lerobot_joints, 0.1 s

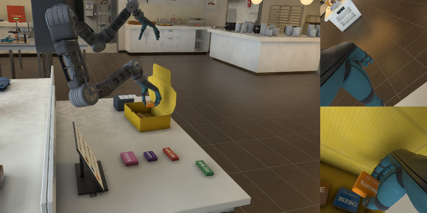R joints 12 16 -44 110 -8 -84 46, 460 -59 133, -2 -5 -100, 100 0 -2, 39, tips 15 19 124, 21 73 125, 4 73 125, -12 73 122. L joints 30 47 -1 121 48 -103 23, 507 355 440, 0 0 -100, -100 0 0, 96, tips 15 12 123, 21 -106 124, 4 -106 125, -13 -107 122. Torso joints 494. Base. Camera 199 -1589 636, 19 93 -32, 98 -19 4
{"right_j1.pos": 11.6, "right_j2.pos": 16.1, "right_j3.pos": -44.4, "right_j4.pos": 110.0, "right_j5.pos": -7.9, "right_j6.pos": -83.5, "right_j7.pos": 45.5, "right_grip.pos": 41, "right_thumb_x.pos": 15.2, "right_thumb_y.pos": 18.8, "right_thumb_z.pos": 124.3, "right_index_x.pos": 20.7, "right_index_y.pos": 73.0, "right_index_z.pos": 125.4, "right_middle_x.pos": 3.6, "right_middle_y.pos": 73.2, "right_middle_z.pos": 125.2, "right_ring_x.pos": -12.5, "right_ring_y.pos": 72.9, "right_ring_z.pos": 121.9, "left_j1.pos": 29.8, "left_j2.pos": 46.8, "left_j3.pos": -0.9, "left_j4.pos": 120.7, "left_j5.pos": 47.8, "left_j6.pos": -103.3, "left_j7.pos": 23.0, "left_grip.pos": 100, "left_thumb_x.pos": 15.0, "left_thumb_y.pos": 12.0, "left_thumb_z.pos": 123.1, "left_index_x.pos": 21.1, "left_index_y.pos": -105.7, "left_index_z.pos": 124.2, "left_middle_x.pos": 4.0, "left_middle_y.pos": -106.2, "left_middle_z.pos": 125.3, "left_ring_x.pos": -12.6, "left_ring_y.pos": -106.9, "left_ring_z.pos": 121.5, "t1.pos": 494.3, "forward.pos": 0.0, "left.pos": 0.0, "turn_left.pos": 0.0}

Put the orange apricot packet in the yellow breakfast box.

{"right_j1.pos": 13.3, "right_j2.pos": 12.7, "right_j3.pos": -49.7, "right_j4.pos": 107.0, "right_j5.pos": -7.6, "right_j6.pos": -80.7, "right_j7.pos": 44.5, "right_grip.pos": 26, "right_thumb_x.pos": 14.7, "right_thumb_y.pos": 30.8, "right_thumb_z.pos": 122.3, "right_index_x.pos": 20.6, "right_index_y.pos": 66.3, "right_index_z.pos": 124.3, "right_middle_x.pos": 3.7, "right_middle_y.pos": 69.7, "right_middle_z.pos": 124.3, "right_ring_x.pos": -12.2, "right_ring_y.pos": 70.7, "right_ring_z.pos": 121.0, "left_j1.pos": 29.8, "left_j2.pos": 46.8, "left_j3.pos": -0.9, "left_j4.pos": 120.7, "left_j5.pos": 47.8, "left_j6.pos": -103.3, "left_j7.pos": 23.0, "left_grip.pos": 100, "left_thumb_x.pos": 15.0, "left_thumb_y.pos": 12.0, "left_thumb_z.pos": 123.1, "left_index_x.pos": 21.1, "left_index_y.pos": -105.7, "left_index_z.pos": 124.2, "left_middle_x.pos": 4.0, "left_middle_y.pos": -106.2, "left_middle_z.pos": 125.3, "left_ring_x.pos": -12.6, "left_ring_y.pos": -106.9, "left_ring_z.pos": 121.5, "t1.pos": 494.1, "forward.pos": -0.1, "left.pos": 0.0, "turn_left.pos": 0.0}
